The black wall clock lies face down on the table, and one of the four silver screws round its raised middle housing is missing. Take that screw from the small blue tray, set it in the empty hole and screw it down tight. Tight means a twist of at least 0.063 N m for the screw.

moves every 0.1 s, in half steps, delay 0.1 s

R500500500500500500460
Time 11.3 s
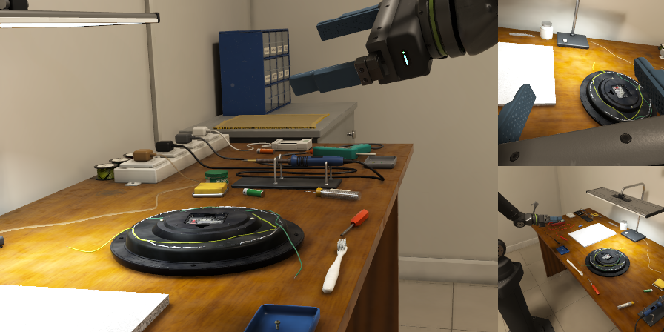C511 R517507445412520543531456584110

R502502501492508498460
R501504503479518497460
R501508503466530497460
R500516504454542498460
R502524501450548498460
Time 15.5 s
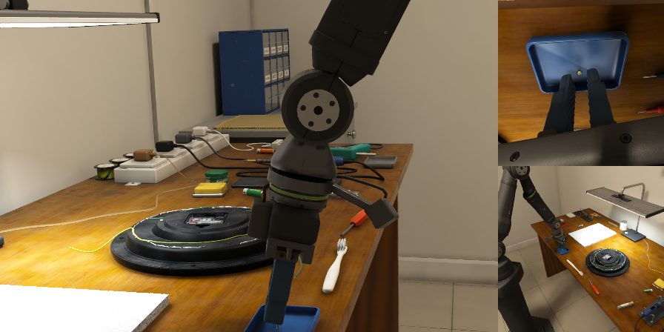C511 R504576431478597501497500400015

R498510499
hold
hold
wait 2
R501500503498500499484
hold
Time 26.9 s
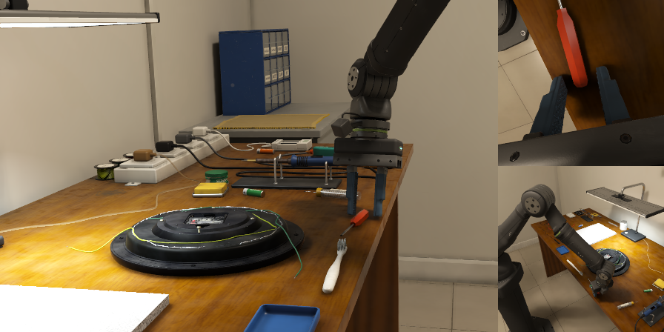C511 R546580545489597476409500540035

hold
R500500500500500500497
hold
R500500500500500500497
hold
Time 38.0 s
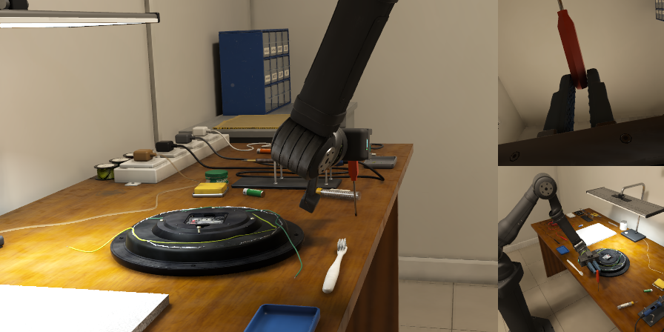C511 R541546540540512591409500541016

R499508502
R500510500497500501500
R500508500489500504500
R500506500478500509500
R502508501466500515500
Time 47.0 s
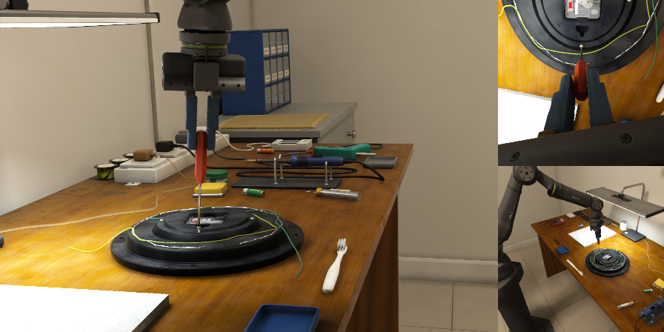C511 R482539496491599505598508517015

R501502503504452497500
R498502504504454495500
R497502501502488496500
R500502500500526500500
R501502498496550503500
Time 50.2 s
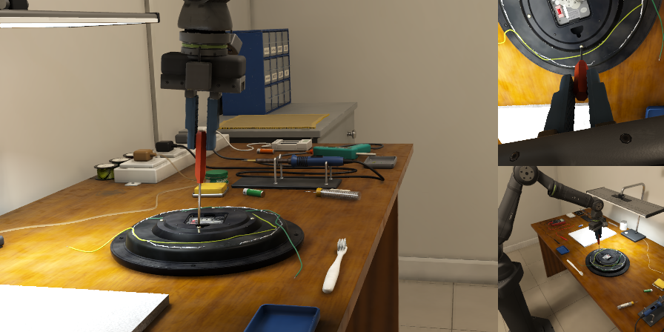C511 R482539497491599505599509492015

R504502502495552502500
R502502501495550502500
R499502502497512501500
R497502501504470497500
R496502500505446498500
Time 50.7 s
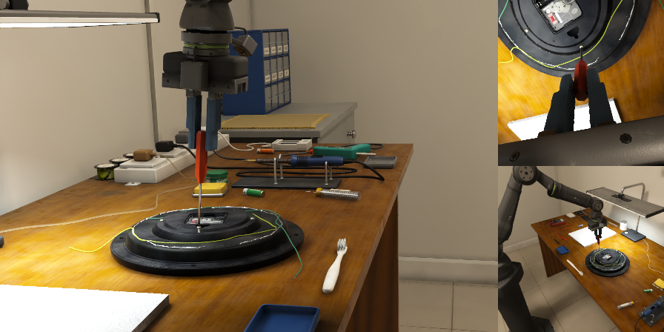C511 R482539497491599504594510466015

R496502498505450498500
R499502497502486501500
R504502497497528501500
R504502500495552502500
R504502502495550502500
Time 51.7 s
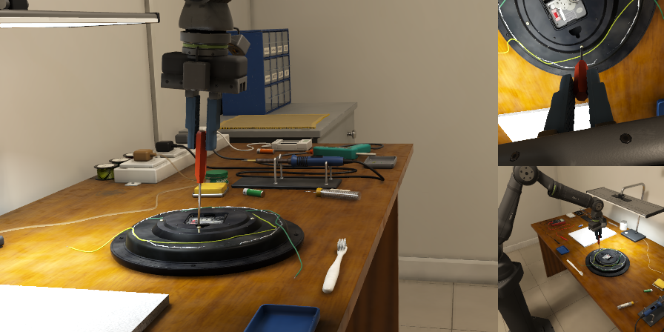C511 R482539497491599504597510478015

hold
hold
R500498500
R500492500500504500500
R500492500497528501500
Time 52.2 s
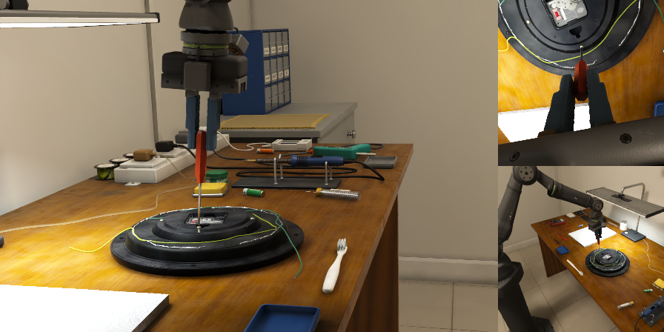C511 R482539497491599505597510479015

R501498498495554502500
R501504498492568503500
R501504498494568504500
R500502500496544503500
hold
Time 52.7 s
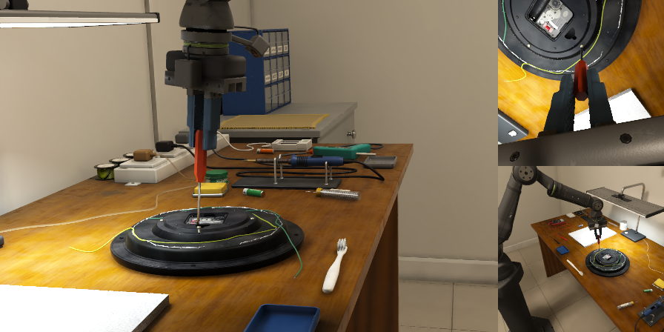C511 R482539497491599505576510436015

hold
hold
R500502500
R503504499500504500500
R503504499497524501500
R501502498496536500500
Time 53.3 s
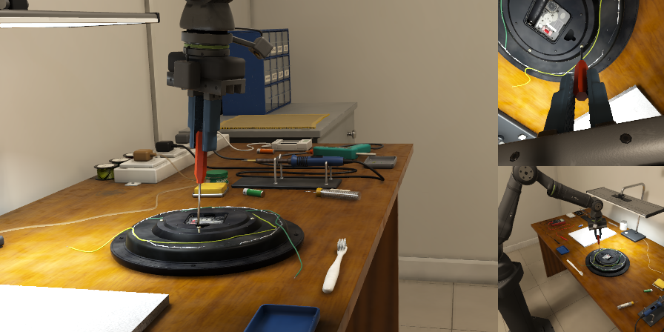C511 R482539497490599505572510431015

R498502499498508499500
R498502499503470499500
R500502500505446498500
R500502500505448498500
R502502501501488498500
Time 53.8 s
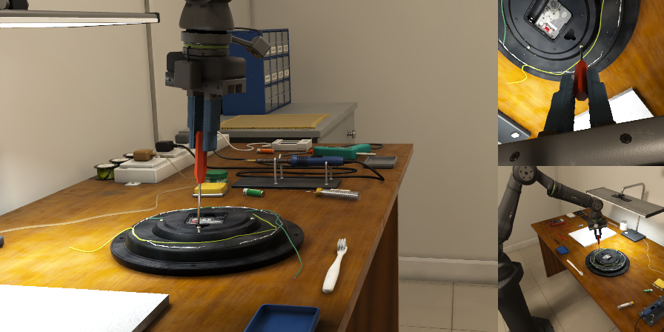C511 R482539496491599505580510441015

R502502501496530500500
R500502500495552502500
R498502499496550503500
R498502499500512500500
R498502499503470499500
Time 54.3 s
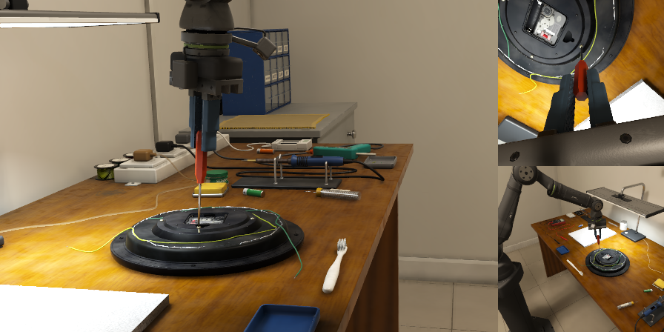C511 R482539496491599505563509423015

R500502500505448498500
R502502501505450498500
R502502501500486500500
R502502501497528501500
R500502500495552502500
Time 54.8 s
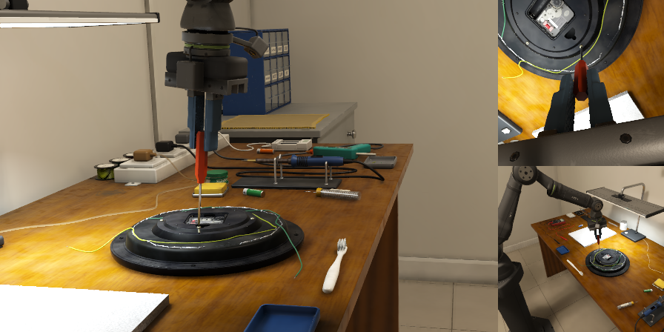C511 R482539497490599505580510441015

R497502501495550502500
R497502501498512499500
R498502499503474499500
R501502498504470500500
R501504498
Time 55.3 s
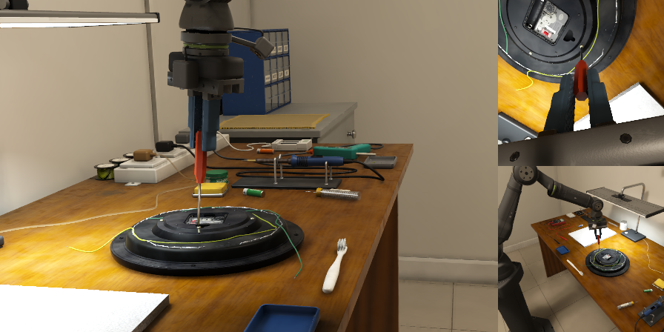C511 R482539497491599505572510431015

R500504500500496500500
hold
hold
hold
R500498500
R500492500501494498500
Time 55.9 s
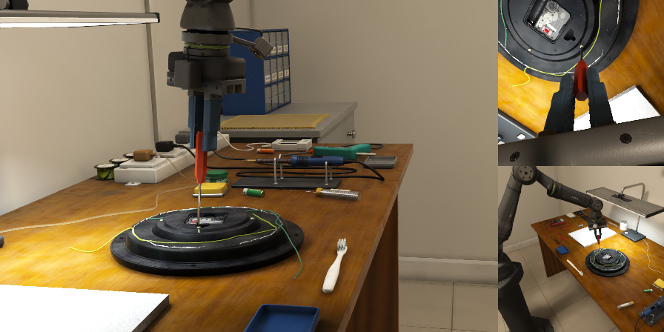C511 R482539497490599505574510433015

R499492502504462497500
R497498501506426496500
R497502501509406495500
R497500501509402495500
R497500501509404495500
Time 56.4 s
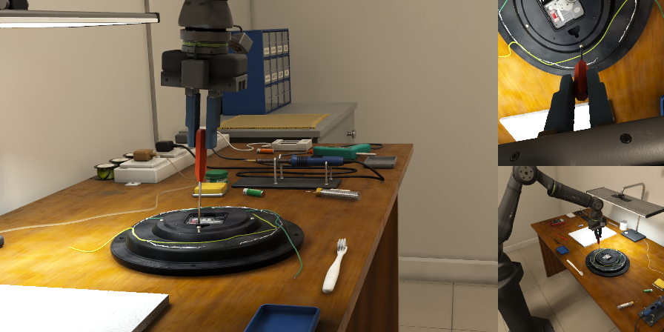C511 R482539497491599505597510480015

R497502501508410497500
R498502499505442498500
hold
hold
R500500500500500500500
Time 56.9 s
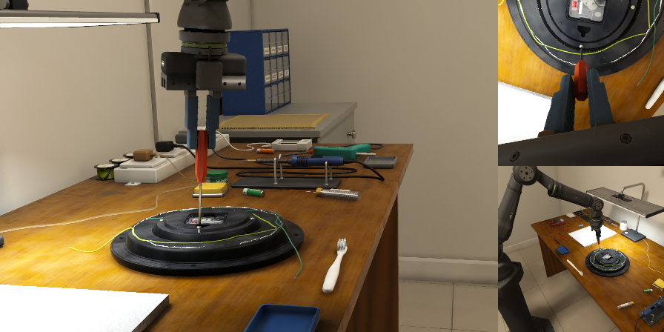C511 R482539497491599505595507531015

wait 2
R500502500
R500504500500504500500
R501502498497522501500
R501502498497534501500
R500502500500508500500
R499502502503472499500
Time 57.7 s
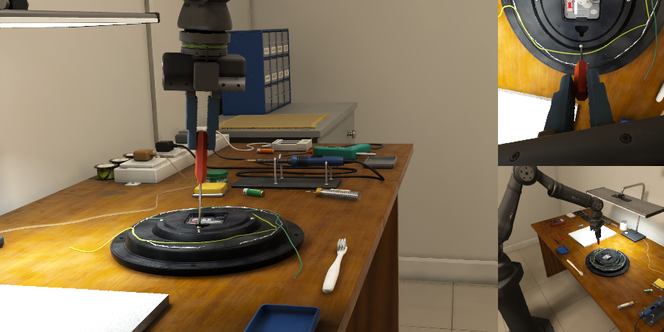C511 R482539497491599505598508517015

R499502502504450497500
R497502501505452498500
R498502499502490501500
R500502500497528501500
R501502498495548502500
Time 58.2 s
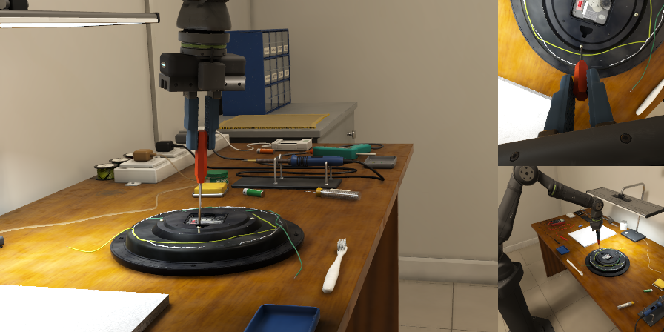C511 R481539497491599505592506539015

R503502499495546502500
R503502499499512502500
R502502501503472499500
R499502502505452498500
R498502504504454497500
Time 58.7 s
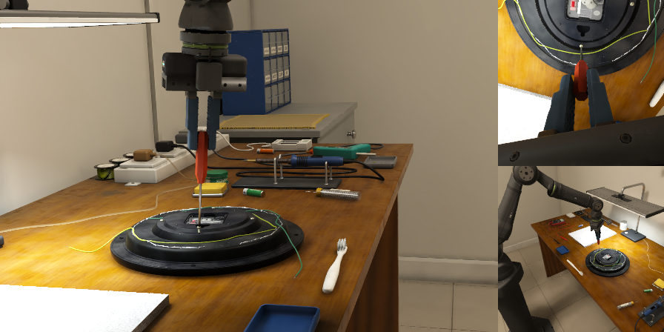C511 R482539497490599504595508531015

R497502501501488498500
R498502499498528499500
R501502498497548501500
R501502498496546503500
R503502499499512502500
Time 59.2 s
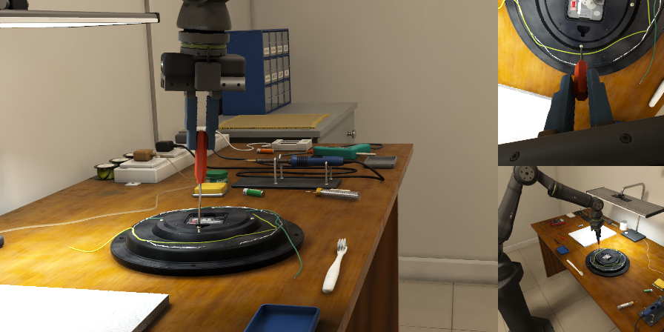C511 R482539497491599505597508523015

R502502501503476499500
R500502500501474498500
R499504502501488498500
hold
hold
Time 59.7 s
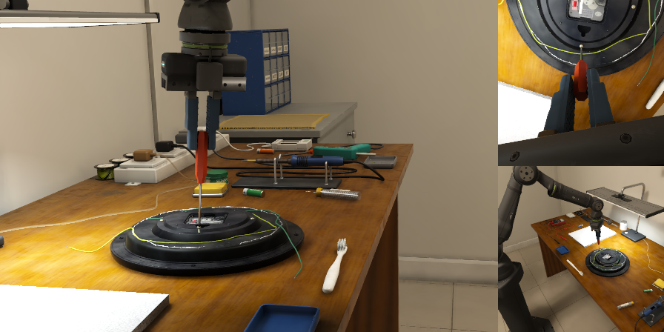C511 R482539497491599504595508531015

R500498500
R500492500500506500500
R500492500497530501500
R500498500495556502500
R500504500495568502500
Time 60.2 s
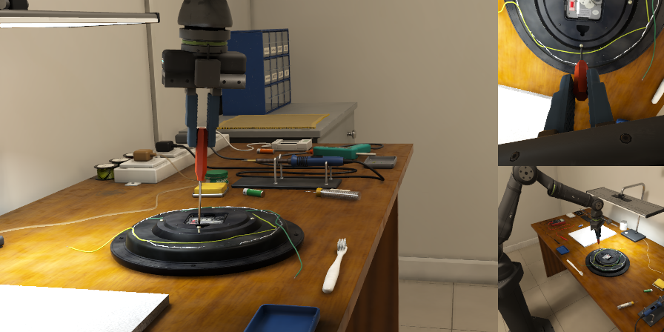C511 R482538497491599504598508517015

R500504500494566504500
R500502500496544503500
hold
hold
hold
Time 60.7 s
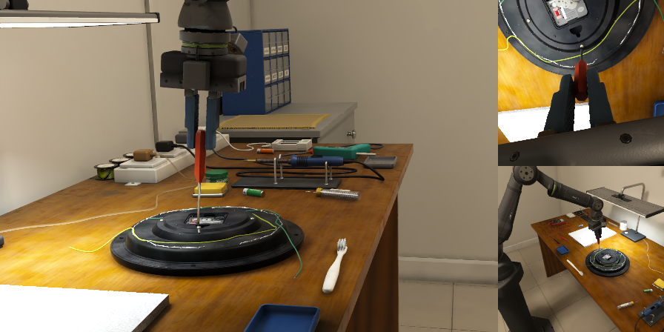C511 R482539497491599505597510480015

R502502501
R502504501500504500500
R502504501497524501500
R502502501496538503500
R500502500500508500500
R497502501503470499500
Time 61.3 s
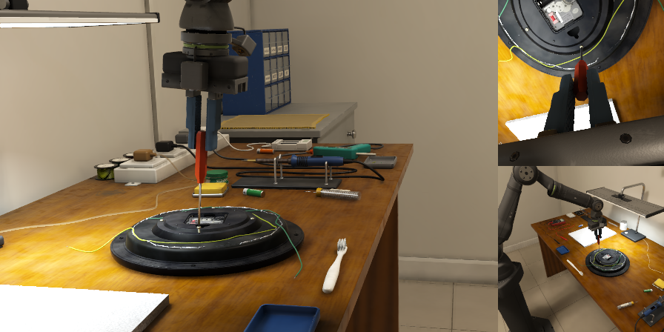C511 R482539497491599505593511464015

R498502499504446497500
R498502499504448497500
R501502498503488499500
R503502499497530501500
R504502502495552502500
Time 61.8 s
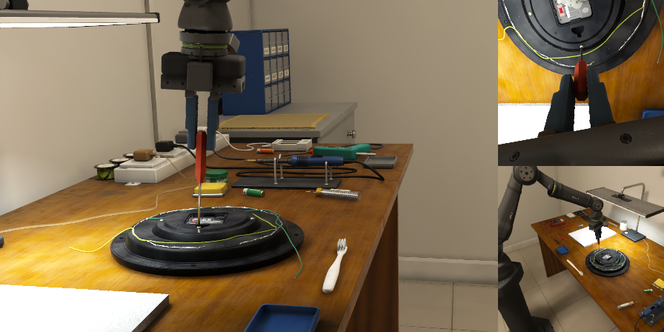C511 R482539497491599505599510489015

R502502501495550502500
R499502502500512500500
R497502501504470497500
R496502500505446498500
R498502499505448498500
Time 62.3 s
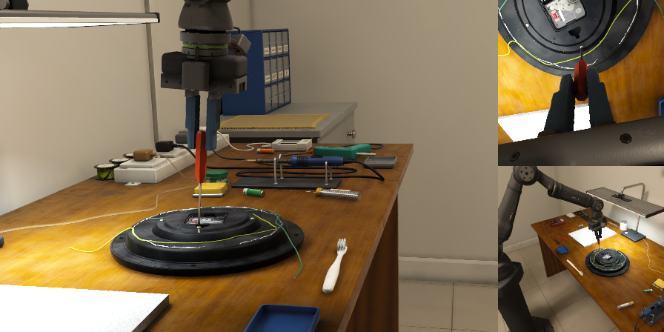C511 R482539497491600505597510478015

R499502497501486498500
R504502497497530501500
R504502500495552502500
R504502502495550502500
R498502504497512501500
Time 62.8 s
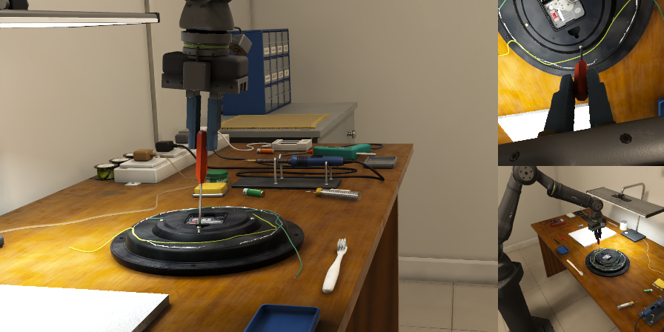C511 R482539497491599505595510470015

R497502501503474499500
R497502501503470499500
R498504499
R500504500502496501500
hold
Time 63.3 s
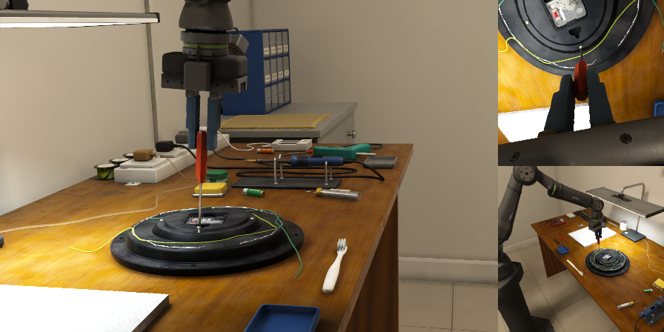C511 R482539497491600504597510478015

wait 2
R500498500
R500494500500504500500
R500494500497528501500
R498498499495554502500
R499502497494570504500
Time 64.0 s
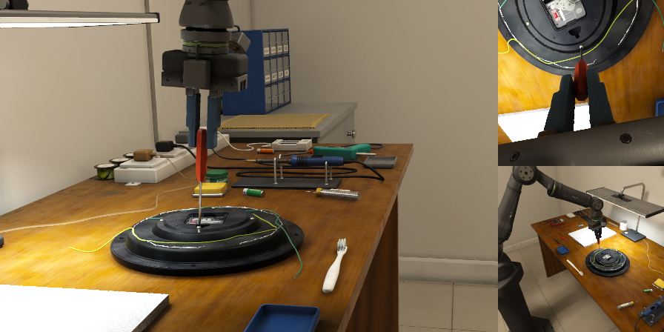C511 R482539497491599505595510472015

R501502498494568504500
R501500498496544503500
R500500500
hold
hold
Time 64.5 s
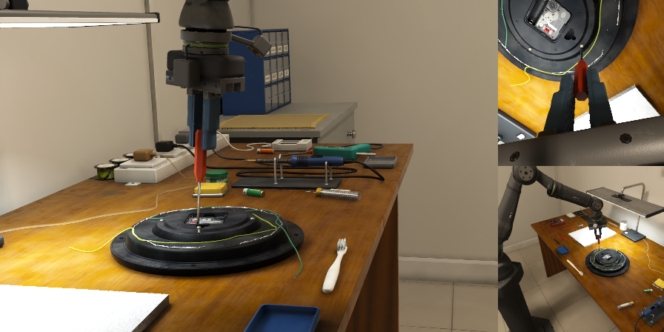C511 R482539496491599505574510433015

R500502500
R500506500498504499500
R500504500497524501500
R500502500496538503500
R501502498499510502500
